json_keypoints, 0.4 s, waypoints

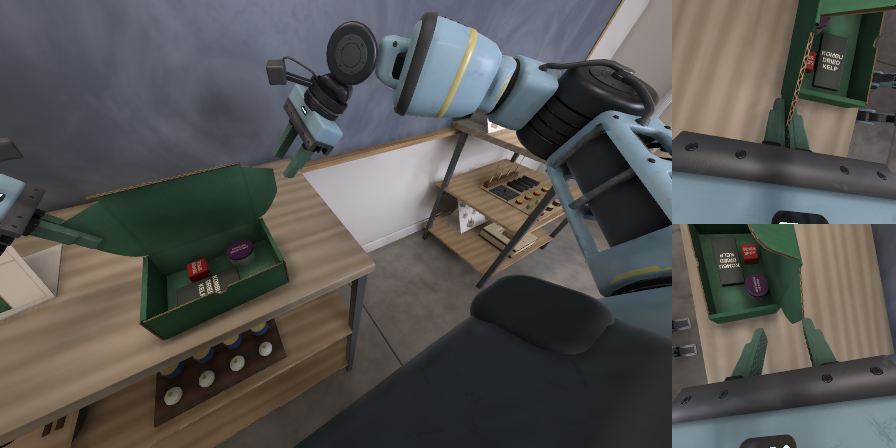R 586 -157 224, 32 51 -80, 93 -2 36, 44. L 627 193 151, 4 -52 -85, -100 -1 -4, 2. Base. Camera 186 -41 431, 64 -37 -68, -50 -87 0
{"right": {"points": [548.0, -217.6, 320.3, 556.3, -156.2, 212.6, 616.2, -157.3, 235.8]}, "left": {"points": [621.9, 255.5, 253.1, 615.5, 192.9, 150.3, 637.6, 193.2, 151.2]}, "base": [0.0, 0.0, 0.000]}

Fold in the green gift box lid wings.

{"right": {"points": [607.0, -227.4, 315.7, 583.5, -165.2, 210.7, 647.6, -165.9, 215.7]}, "left": {"points": [622.5, 254.7, 253.4, 617.0, 192.6, 150.4, 637.0, 192.8, 151.1]}, "base": [0.0, -0.1, 0.000]}
